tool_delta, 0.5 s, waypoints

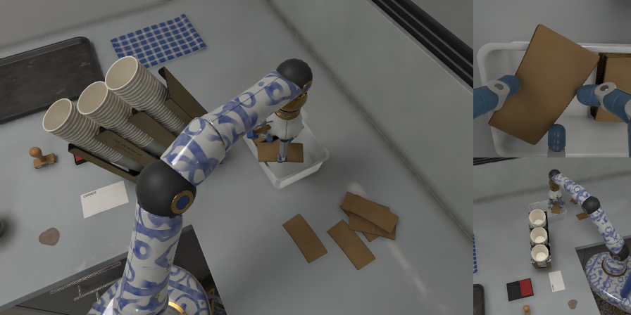R 97 704 462, -1 100 3, 2 -3 100, 55, tips 0 -42 147, 25 20 145, -25 20 145. Base. Camera 831, -2 86 52, 100 3 0

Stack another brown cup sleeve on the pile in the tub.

R539593504496500445485t500513497i495492498m505492498 B500500500
